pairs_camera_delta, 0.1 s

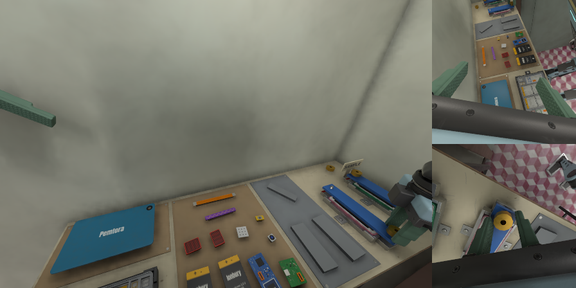R 415 199 351, 0 87 49, -52 42 -74, 36. L -253 6 182, 80 43 42, -3 73 -69, 110. Base. Camera 393, 0 -87 -49

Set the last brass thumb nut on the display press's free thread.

R: position x=+0 y=-1 z=+0 grip=+7 | L: position x=+0 y=+0 z=+0 | base forward=+0 left=+0 turn_left=+0.0
